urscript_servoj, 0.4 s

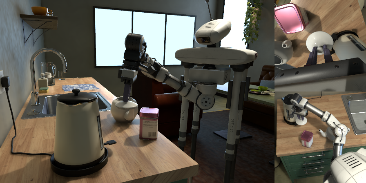R joints 58 118 -76 75 -74 108 -95, 769 -167 202, 7 -13 -99, 89 45 1, 20. Torso joints 636. Camera 1408 317 400, -81 -55 -21, -56 83 2
servoj([1.0170, 2.0612, -1.3323, 1.3091, -1.2842, 1.8852, -1.6616])
rq_move(208)
set_torso([0.636])

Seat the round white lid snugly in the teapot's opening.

servoj([1.3111, 2.0371, -1.2024, 1.5139, -1.2409, 1.9081, -1.7110])
rq_move(255)
